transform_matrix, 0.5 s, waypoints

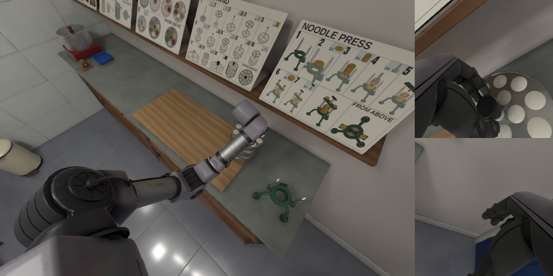R 523 -318 283, 0 -13 -99, 99 -11 1, 96, tips 15 -12 123, 26 105 124, 5 106 125, -16 106 122, -40 102 103. L 621 322 240, 1 -1 -100, -92 -38 0, 38, tips 15 -20 124, 23 -74 125, 5 -73 126, -11 -40 63, -27 -37 58. Base. Head 56 57. Camera 199 58 850, 30 46 -84, 83 -55 0
right matrix: 0.115 0.993 -0.002 0.523 0.985 -0.114 -0.126 -0.318 -0.125 0.013 -0.992 0.283; gripper: 0.096; thumb: 0.015 -0.012 0.123; index: 0.026 0.105 0.124; middle: 0.005 0.106 0.125; ring: -0.016 0.106 0.122; little: -0.040 0.102 0.103
left matrix: 0.380 -0.925 0.005 0.621 -0.925 -0.381 -0.014 0.322 0.015 0.001 -1.000 0.240; gripper: 0.038; thumb: 0.015 -0.020 0.124; index: 0.023 -0.074 0.125; middle: 0.005 -0.073 0.126; ring: -0.011 -0.040 0.063; little: -0.027 -0.037 0.058
base: 0.000 0.000 0.000
head: 0.984 0.992

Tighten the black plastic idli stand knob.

right matrix: 0.115 0.993 -0.001 0.523 0.986 -0.114 -0.125 -0.318 -0.125 0.013 -0.992 0.283
left matrix: 0.974 -0.226 0.003 0.622 -0.226 -0.974 -0.001 0.321 0.003 0.000 -1.000 0.241; gripper: 0.029; thumb: 0.015 -0.025 0.124; index: 0.023 -0.070 0.125; middle: 0.005 -0.068 0.125; ring: -0.011 -0.040 0.066; little: -0.027 -0.038 0.060
